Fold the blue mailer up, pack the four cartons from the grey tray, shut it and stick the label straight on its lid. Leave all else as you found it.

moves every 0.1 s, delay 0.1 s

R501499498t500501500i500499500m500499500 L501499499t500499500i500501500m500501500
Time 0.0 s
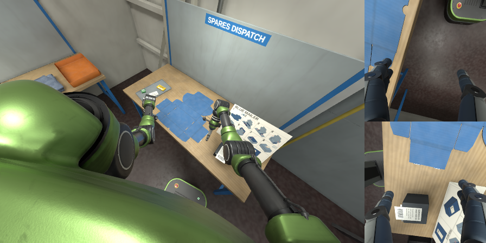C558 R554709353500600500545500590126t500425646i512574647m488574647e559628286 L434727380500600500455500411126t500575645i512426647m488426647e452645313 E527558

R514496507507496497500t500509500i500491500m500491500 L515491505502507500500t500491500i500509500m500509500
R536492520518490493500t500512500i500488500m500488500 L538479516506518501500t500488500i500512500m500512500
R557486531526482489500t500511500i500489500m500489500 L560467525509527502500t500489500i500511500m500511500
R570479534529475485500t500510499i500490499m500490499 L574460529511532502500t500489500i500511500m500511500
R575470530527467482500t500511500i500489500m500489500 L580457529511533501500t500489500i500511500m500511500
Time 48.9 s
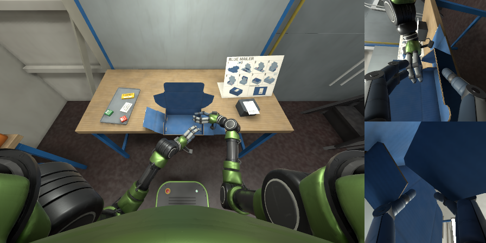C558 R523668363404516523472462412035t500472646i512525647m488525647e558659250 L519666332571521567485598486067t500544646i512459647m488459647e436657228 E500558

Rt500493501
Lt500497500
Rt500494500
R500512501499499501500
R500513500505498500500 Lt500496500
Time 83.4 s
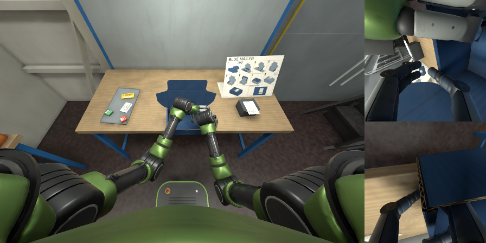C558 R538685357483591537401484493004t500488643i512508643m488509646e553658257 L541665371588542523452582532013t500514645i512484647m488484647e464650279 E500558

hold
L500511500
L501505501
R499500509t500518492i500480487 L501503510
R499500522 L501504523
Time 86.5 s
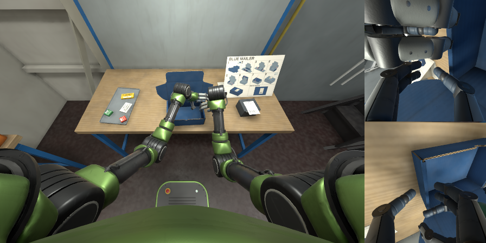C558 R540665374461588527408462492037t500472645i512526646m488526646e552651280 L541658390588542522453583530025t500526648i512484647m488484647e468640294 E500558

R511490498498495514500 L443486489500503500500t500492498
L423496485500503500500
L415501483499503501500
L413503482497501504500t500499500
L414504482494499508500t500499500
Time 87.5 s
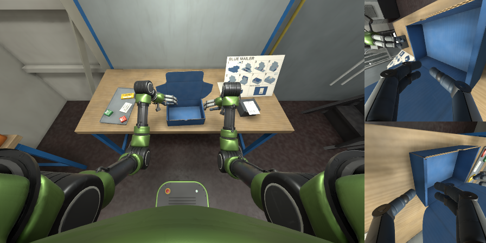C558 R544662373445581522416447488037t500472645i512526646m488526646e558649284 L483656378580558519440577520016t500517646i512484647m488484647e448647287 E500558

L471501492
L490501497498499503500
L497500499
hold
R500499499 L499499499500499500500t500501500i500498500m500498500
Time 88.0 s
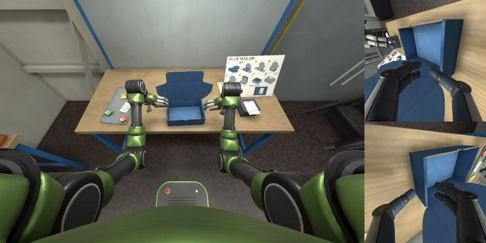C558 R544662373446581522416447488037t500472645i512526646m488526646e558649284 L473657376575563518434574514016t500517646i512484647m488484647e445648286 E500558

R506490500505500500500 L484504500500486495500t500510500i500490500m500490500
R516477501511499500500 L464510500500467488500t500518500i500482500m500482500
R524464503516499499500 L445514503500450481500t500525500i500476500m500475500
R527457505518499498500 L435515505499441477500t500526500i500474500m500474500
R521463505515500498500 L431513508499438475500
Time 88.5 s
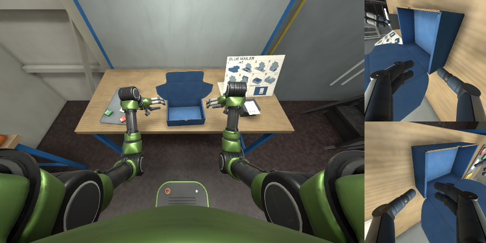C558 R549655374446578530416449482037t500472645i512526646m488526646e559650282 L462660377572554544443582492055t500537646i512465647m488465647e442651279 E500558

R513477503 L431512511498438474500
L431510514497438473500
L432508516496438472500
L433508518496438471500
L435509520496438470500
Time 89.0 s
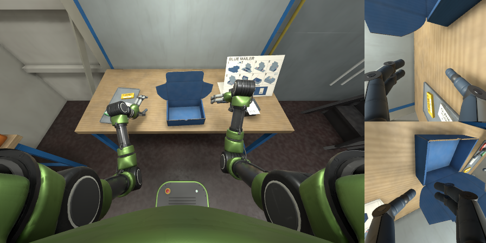C558 R553648376447575538415452476037t500472645i512526646m488526646e561650283 L434664384530537588498592462083t500551646i512451647m488451647e440656264 E500558

L437509522496439470500
L439510524496439469500
L442510525496440468500
L445510525496440467500
L449509524497440466500
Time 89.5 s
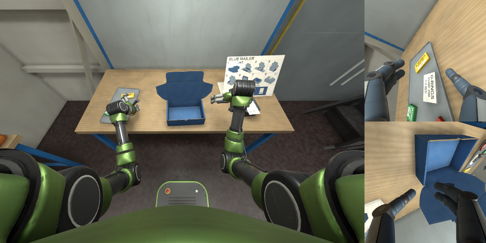C558 R553648376447575538415452477037t500472645i512526646m488526646e561650283 L408668393471543586561577483083t500551646i512451647m488451647e438655268 E500558

L452508522497441466500
L455507518498441466500
L456506514499441466500
L458504510501441466500
L460502507502442466500
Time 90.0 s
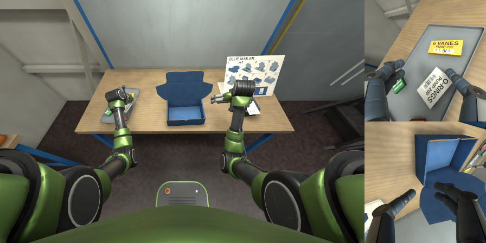C558 R553648376447575538415452477037t500472645i512526646m488526646e561650282 L388672400441567545580542542083t500551646i512451647m488451647e433647285 E500558

L469500504503454473500
L482499501502471483500
L493499500
hold
L500499499
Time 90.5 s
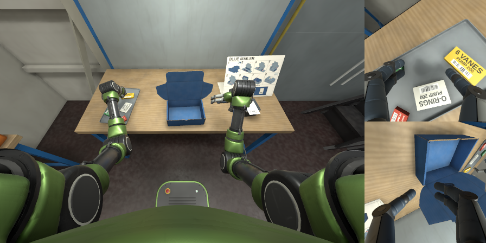C558 R553648376447575538415452477037t500472645i512526646m488526646e561650282 L379673401447583519559520578083t500551646i512451647m488451647e427639296 E500558

hold
R500498499 L500499499
R500494499e500494501 L500494499e500494501
R501487499e500487501 L500487499e500487501
R501478499e500479501 L501477499e500478501
R501470499e500473503 L501469498e500473502
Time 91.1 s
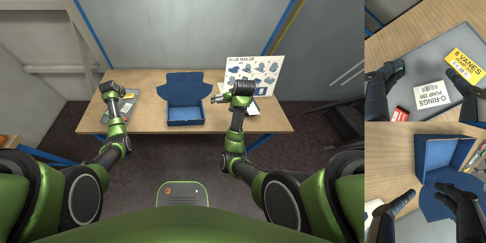C558 R553647376447575538415452477037t500472645i512526646m488526646e561651282 L379673401447583519559520578083t500551646i512451647m488451647e427639296 E500558

R500466499e500470504 L501465498e500470502
R500467499e500470503 L500467499e500470502
R500468499e500470503 L500468499e500470502
R500471499e500471501 L500471499e500470502
R501471499e500471501 L500471499e500470501
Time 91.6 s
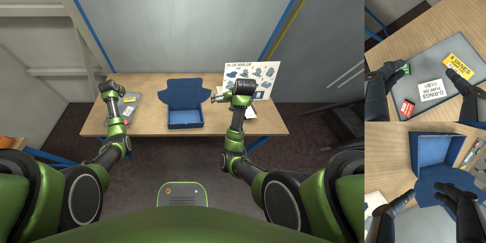C558 R553646376447575538415452477037t500472645i512526646m488526646e561651283 L379671401447583519559520578083t500551646i512451647m488451647e427640297 E500558

R501471499e500471501 L501470499e500470502
R501472499e500471501 L501471499e500471501
R500473499e500472500 L501472499e500471501
R500478499e499473497 L500478499e500472500
R500485499e499481497 L500485499e500479500
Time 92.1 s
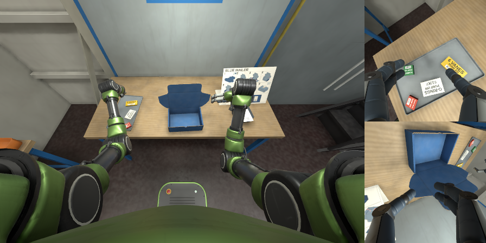C558 R553646376447575538415452477037t500472645i512526646m488526646e561651283 L379671401447583519559520578083t500551646i512451647m488451647e427640297 E500558

hold
hold
hold
hold
B502500500
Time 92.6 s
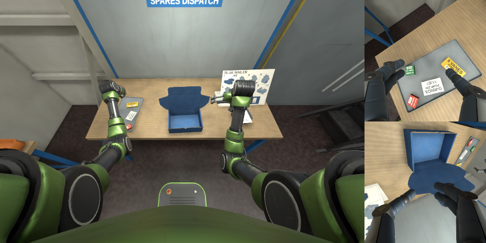C558 R553648376447575538415452477037t500472645i512526646m488526646e561650282 L379673401447583519559520578083t500551646i512451647m488451647e427639296 E500558

B509499500
L501499499 B520497500
B531495500
B540494500
B547493501
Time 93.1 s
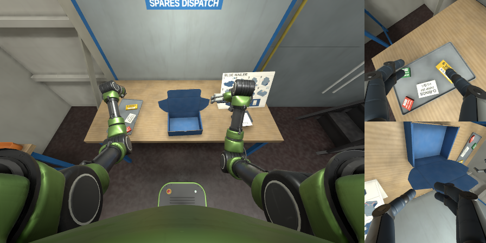C558 R553647377447575539415452476037t500472645i512526646m488526646e561650283 L379673403447583519559520578083t500551646i512451647m488451647e427639297 E500558

B549492501
B548492500
B542494500
B534495500
B524496500
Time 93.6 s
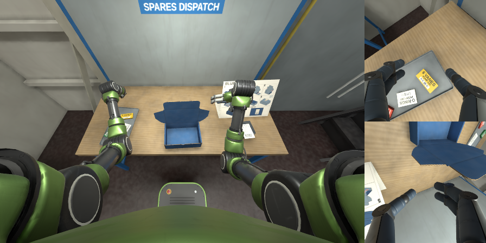C558 R553648375447575538415452477037t500472645i512526646m488526646e560650279 L379673400447583519559520578083t500551646i512451647m488451647e426639293 E500558

B513498500
hold
hold
hold
hold
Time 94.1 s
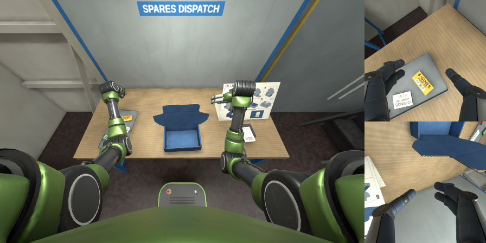C558 R553647376447575538415452476037t500472645i512526646m488526646e561650282 L379673401447583519559520578083t500551646i512451647m488451647e427639296 E500558

hold
hold
hold
hold
hold
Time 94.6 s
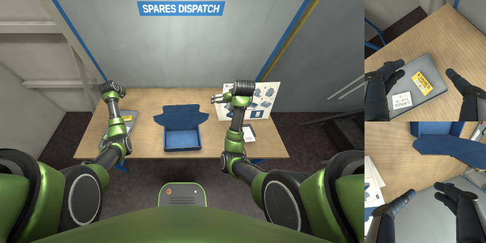C558 R553648376447575538415452477037t500472645i512526646m488526646e561650282 L379673401447583519559520578083t500551646i512451647m488451647e427639296 E500558

hold
hold
hold
hold
L502515489501485489500
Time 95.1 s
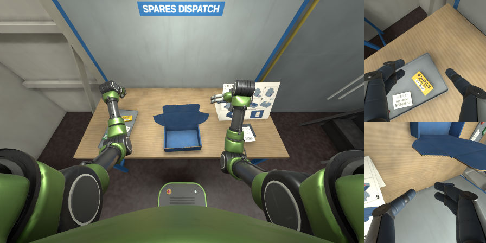C558 R553648376447575538415452477037t500472645i512526646m488526646e561650282 L379673401447583519559520578083t500551646i512451647m488451647e427639296 E500558

L504532478502469477500
L504547471503456468500
L504552471503451464500
L504551474503449463500
L504546477503451464500
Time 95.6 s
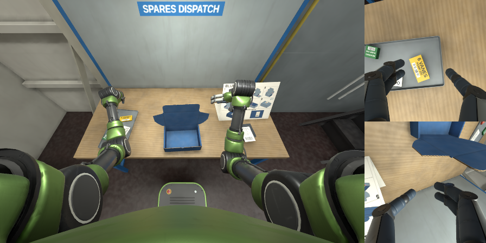C558 R553648376447575538415452477037t500472645i512526646m488526646e561650282 L380687393472596503522504597083t500551646i512451647m488451647e425640294 E500558

L503532484502464474500
L502517490
L502505495501492494500
hold
L501499499
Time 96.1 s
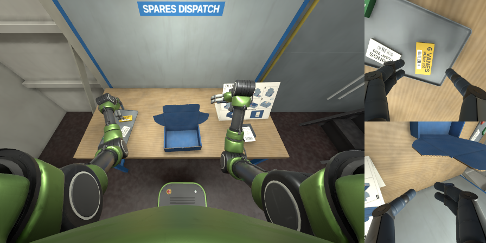C558 R553648376447575538415452477037t500472645i512526646m488526646e561650282 L382698388500600500484500599083t500551646i512451647m488451647e422640292 E500558

hold
L501508498t500496500i500505500m500505500
L502522495
L503535494t500496500
L502541495t500496500i500505500m500505500
L501537497t500496500i500505500m500505500
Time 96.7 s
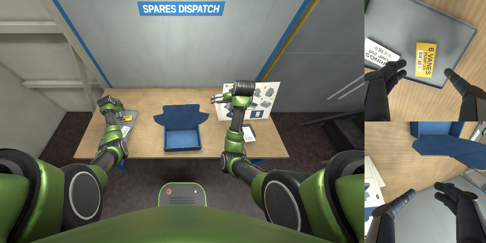C558 R553648376447575538415452477037t500472645i512526646m488526646e561650282 L382703387500600500484500599076t500547646i512455647m488455647e422641292 E500558

L501527498t500496500i500505500m500505500
L501517498t500496500i500505500m500505500
Lt500495500i500505500m500505500
Lt500495500i500505500m500505500
Lt500495500i500505500m500505500
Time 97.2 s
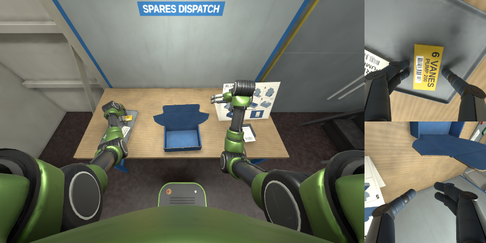C558 R553648376447575538415452477037t500472645i512526646m488526646e561650282 L383714386500600500484500599063t500542646i512461647m488461647e422640293 E500558

Lt500495500i500505500m500505500
Lt500495500i500505500m500505500
Lt500495500i500505500m500505500
Lt500495500i500505500m500505500
Lt500494500i500505500m500505500
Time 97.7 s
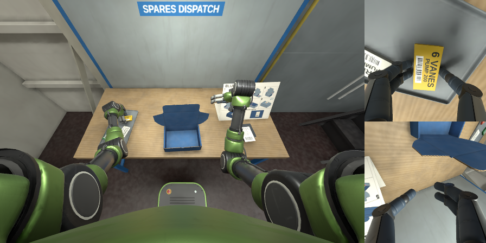C558 R553648376447575538415452477037t500472645i512526646m488526646e561650282 L382714387500600500484500599051t500535646i512467647m488467647e422640293 E500558

Lt500499500i500505500m500501500
Lt500496499i500503499m500503499
Lt500487497i500509498m500510498
Lt500479494i500515496m500516496
Lt500477493i500517496m500517496
L500495499i500518495m500518495
L500485499
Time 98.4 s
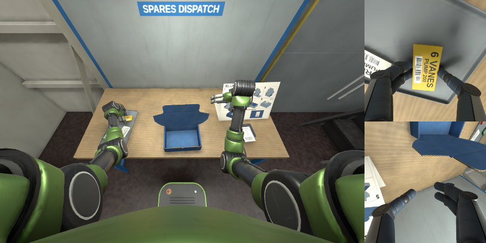C558 R553648376447575538415452477037t500472645i512526646m488526646e561650282 L382714387500600500484500599044t500531645i512470646m488470646e422640293 E500558

L500469500m500519495
L500450499
L501448499
L501462498
hold
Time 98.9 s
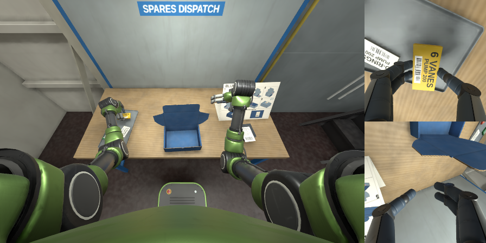C558 R553648376447575538415452477037t500472645i512526646m488526646e561650282 L382702387500600500484500599044t500531645i512470646m488470646e423641291 E500558

hold
hold
L500498500
hold
hold
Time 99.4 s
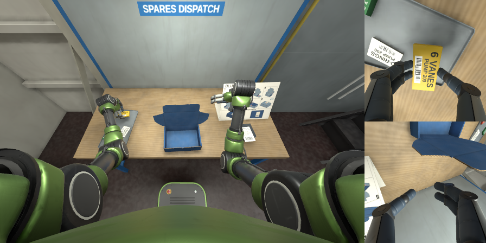C558 R553648376447575538415452477037t500472645i512526646m488526646e561650282 L383698386500600500484500599044t500531645i512470646m488470646e423641291 E500558

R501499498 L501498499
L501498500
hold
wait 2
L501495483493518512500
L501490469487535523500
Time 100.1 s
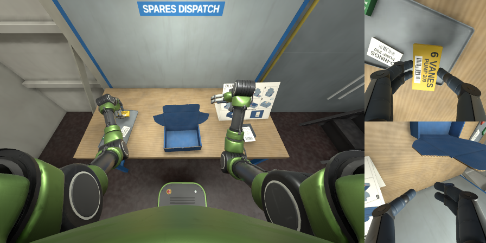C558 R553647376447575538415452477037t500472645i512526646m488526646e561650282 L383698387500600500484500599044t500531645i512470646m488470646e423641291 E500558

L504482463483551532500
L507473468483557535500
L513463480485560535500
L520454491488561535500
R501500499 L529445501490562534500
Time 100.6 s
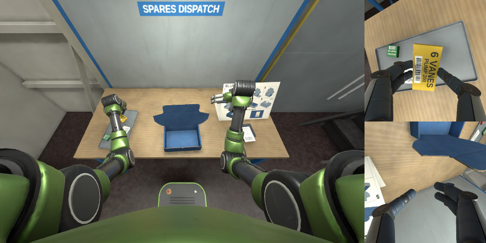C558 R553647376447575538415452477037t500472645i512526646m488526646e561650282 L384689376455589496545526585044t500531645i512470646m488470646e430647284 E500558

L539439507493563533500
L549435510495562532500
L556434511497560531500
L562435510500556530500
L566437507501554529500
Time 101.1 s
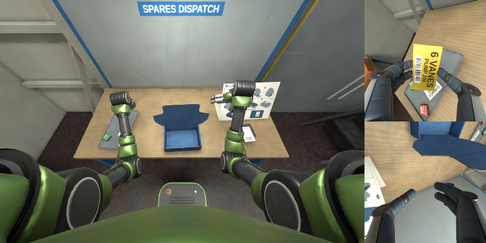C558 R553648376447575538415452477037t500472645i512526646m488526646e561650282 L400664380434564540575561527044t500531645i512470646m488470646e439652276 E500558

R500499499 L570440504502551527500
L572444500503549527500
L574447495504548526500
L575451491505547526500
L576454486506546525500
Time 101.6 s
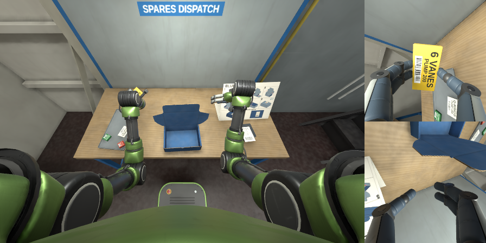C558 R553648376447575538415452477037t500472645i512526646m488526646e561650282 L428641382457540581550585484044t500531645i512470646m488470646e445654270 E500558

L578458482506546526500
L578462477507546526500
L579465473507546527500
L579471468508546528500
L579476464508547529500
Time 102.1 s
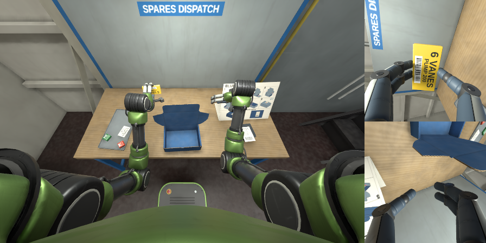C558 R553648376447575538415452477037t500472645i512526646m488526646e561650283 L460625375503525597502597475044t500531645i512470646m488470646e449656266 E500558

L578483459509548531500
L577490456510550533500
L575499454510552536500
L572509452510554539500
L566521453510555542500
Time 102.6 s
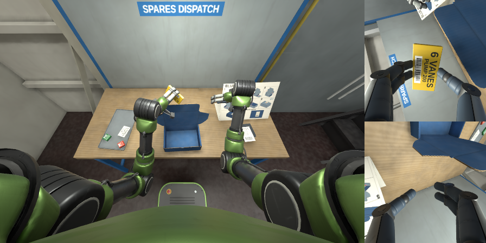C558 R553648376447575538415452477037t500472645i512526646m488526646e561650283 L492620360553528580451587503044t500531645i512470646m488470646e453656263 E500558

L560533455510555544500
L551545460509554546500
L543554465508554547500
L532564472507553548500
L523571478506552549500
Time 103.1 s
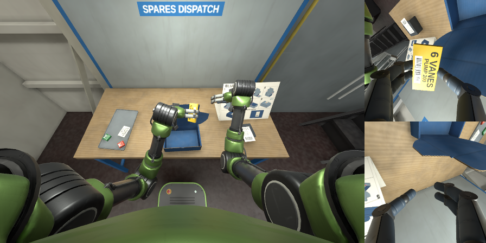C558 R553648376447575538415452477037t500472645i512526646m488526646e561650283 L515636343570561536432544558044t500531645i512470646m488470646e457656261 E500558

L512577484505550551500
L503580490503550552500
L495582495502549553500
L489579499500546550500
L489558500500533537500
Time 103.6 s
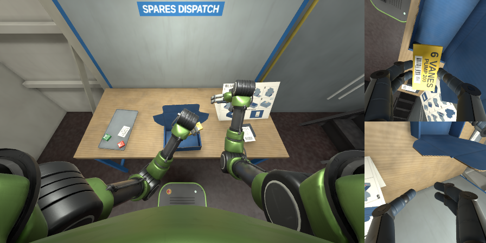C558 R553648376447575538415452477037t500472645i512526646m488526646e561650283 L518668337525597503471504596044t500531645i512470646m488470646e461656260 E500558

L492532500500519521500
hold
hold
hold
hold
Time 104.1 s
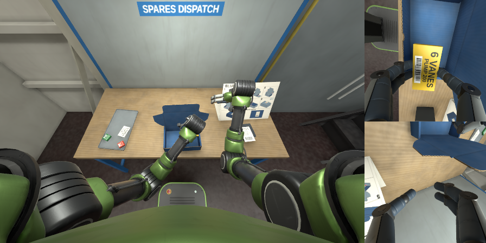C558 R553648376447575538415452477037t500472645i512526646m488526646e561650283 L515680337500600500493500600044t500531645i512470646m488470646e462656260 E500558

hold
L499500499
R498499499
L499500498
L499500498
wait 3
L493517511500501500500
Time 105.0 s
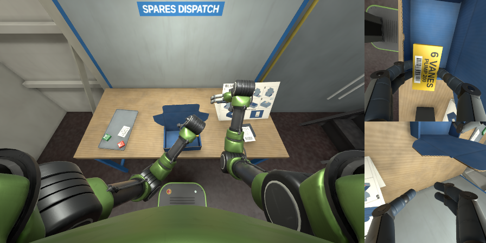C558 R553648376447575538415452477037t500472645i512526646m488526646e560650283 L515680337500600500493500600044t500531645i512470646m488470646e462656260 E500558

L488535521500502500500
L490552524
L497560519
L503562512
L506561506
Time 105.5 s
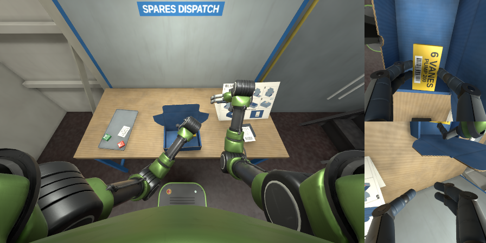C558 R553648376447575538415452477037t500472645i512526646m488526646e561650282 L512696344500600499495501600044t500531645i512470646m488470646e461656260 E500558

L506552502
L504541500
R499499499 L501525499
hold
L499504499
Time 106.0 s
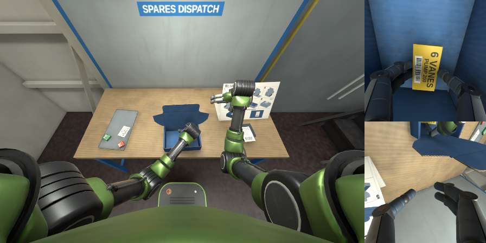C558 R553648376447575538415452477037t500472645i512526646m488526646e560650283 L514714346500600499495501600044t500531645i512470646m488470646e461656261 E500558

hold
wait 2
Lt500489498i500509498m500510498
Lt500499500i500501500m500501500
Lt500502500i500499500m500499500
Lt500502500i500497500m500497500
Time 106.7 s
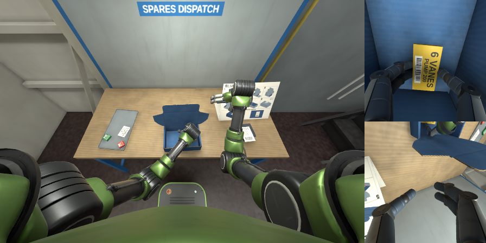C558 R553648376447575538415452477037t500472645i512526646m488526646e560650283 L514715345500600500495500600045t500532645i512469646m488470647e461656260 E500558

Lt500503500i500496500m500496500
Lt500507500i500492500m500491500
Lt500508500
Lt500506500i500494500
hold
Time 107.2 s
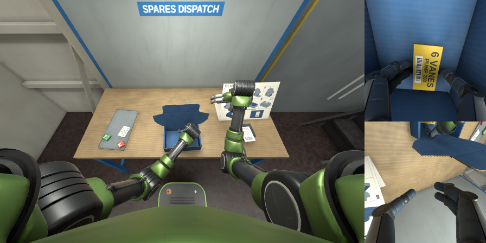C558 R553648376447575538415452477037t500472645i512526646m488526646e560650283 L514714345500600500495500600062t500540645i512462647m488461647e461656260 E500558

Lm500499500
Lt500501500
hold
L500485499
L500460498
L500435494
L500421488
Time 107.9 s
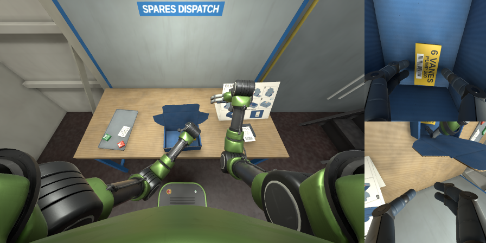C558 R553648376447575538415452477037t500472645i512526646m488526646e560650283 L514708345500600500495500600065t500542645i512460647m488460647e461656260 E500558

L500430485
L500454488
L499477493
hold
hold
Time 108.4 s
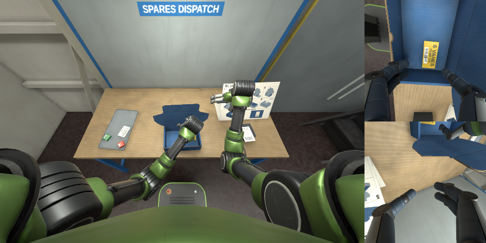C558 R553648376447575538415452477037t500472645i512526646m488526646e560650283 L514688342500600500495500600065t500542645i512460647m488460647e461656260 E500558

hold
L505472493497489484500t500504500i500496500m500496500
L510444487494478467500t500512500i500487500m500487500
L510420484491469454500t500520500i500479500m500479500
L506411484489466450500t500525500i500475500m500475500
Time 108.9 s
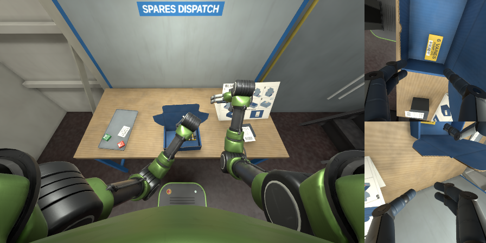C558 R553648376447575538416452477037t500472645i512526646m488526646e560650283 L517678340520598498482505598079t500549646i512453647m488453647e460656260 E500558

L499407487488465449500
L493406491488463450500
L485407498487461450500
L477410506487458451500
L467418519486455451500
